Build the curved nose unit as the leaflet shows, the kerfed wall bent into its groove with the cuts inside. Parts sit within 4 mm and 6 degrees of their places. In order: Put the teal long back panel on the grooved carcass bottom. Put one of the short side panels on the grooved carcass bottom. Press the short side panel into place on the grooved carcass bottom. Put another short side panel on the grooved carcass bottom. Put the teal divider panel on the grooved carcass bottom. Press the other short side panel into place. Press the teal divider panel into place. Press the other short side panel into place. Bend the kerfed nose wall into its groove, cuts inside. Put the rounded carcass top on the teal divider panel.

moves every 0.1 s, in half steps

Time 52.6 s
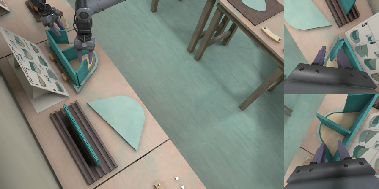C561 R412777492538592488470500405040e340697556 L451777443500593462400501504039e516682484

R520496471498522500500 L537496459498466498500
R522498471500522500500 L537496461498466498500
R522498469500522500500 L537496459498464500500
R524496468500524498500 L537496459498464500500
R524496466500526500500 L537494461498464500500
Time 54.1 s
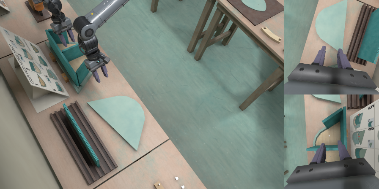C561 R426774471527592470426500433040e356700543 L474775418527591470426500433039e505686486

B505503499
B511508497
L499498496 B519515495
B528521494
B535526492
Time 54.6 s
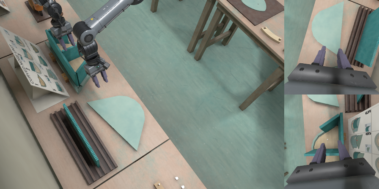C561 R428775462527592470425500434040e358700535 L474775409527591469425500434039e506686475

B541530490
B545533489
B549536488
B552538487
B554539487
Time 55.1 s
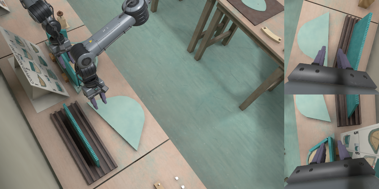C561 R430775433525591469422500437040e364700509 L474775378525591468422500438039e509686443

B553539488
B552539488
B550537488
B546534488
B542530490
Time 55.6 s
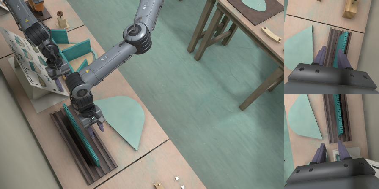C561 R431774403524591467419500441040e369700480 L473775346524591467419500441039e510686407

B536526491
B529522493
B521516495
B513510497
B506504499
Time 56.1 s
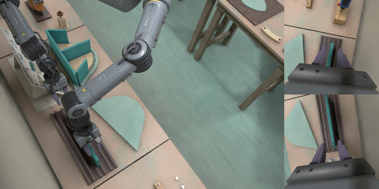C561 R431774384523591467418500443040e371700465 L471774325523591466418500443039e510686389

hold
hold
hold
hold
R503530494 L503528495
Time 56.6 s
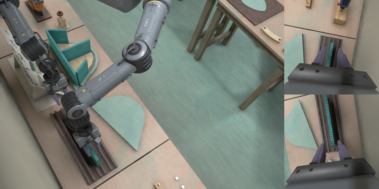C561 R431774384523592467418500443040e370700465 L471775325523591466418500443039e510686388

R507560489 L505560491
R509578491500502500500 L505578493
R507580491498502500500 L503580494
R503572495 L501572496
R502558500500500500460 L500558498500502500461
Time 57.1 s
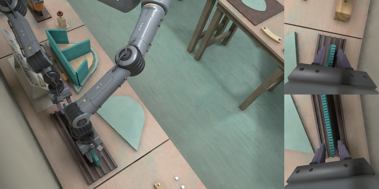C561 R433794381523591467417500444040e376709463 L472794323523591467418500443039e504699392

R500534500 L498532498
R500512500 L500512498
hold
R500500500
hold
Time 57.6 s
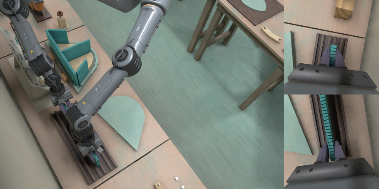C561 R433798381523591466417500444016e378711463 L472798323523591467417500444016e501702394

hold
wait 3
L498500502
R500500502 L498498502
hold
R500500502 L498498502
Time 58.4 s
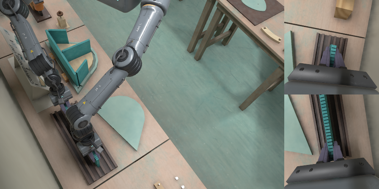C561 R433798382523591466417500444016e377711464 L472798323523591466417500444016e502702394

hold
hold
R500472500 L500472500
R500442502500498500500 L500442502
R505424503500492498500 L499422504500508500500
R504422512500484498500 L498422512500518500500
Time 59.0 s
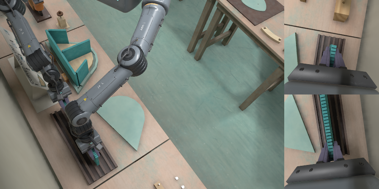C561 R433788382524591467419500442016e374706464 L472788324522591465416500446016e508694390

R505438520500476500500 L495438521502528500500
R505456522500472500500 L493458525502532500500
R507468523500470500500 L494468527502534500500e551464489
R507470523500470500500 L492470529502534502500e551464491
R507472521500470500500 L492472529502534502500
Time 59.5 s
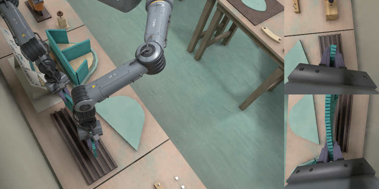C561 R434776389531591474436500423016e370699465 L470775331511591460404500473016e524683385

R509472521500468500500 L492472531502534502500
R509470521500468498500 L492470531502534502500
R509470521500470498500 L491470534502536502500
R509472521500470500500 L491470534502536502500
R511472521500468500500 L491472536502534502500
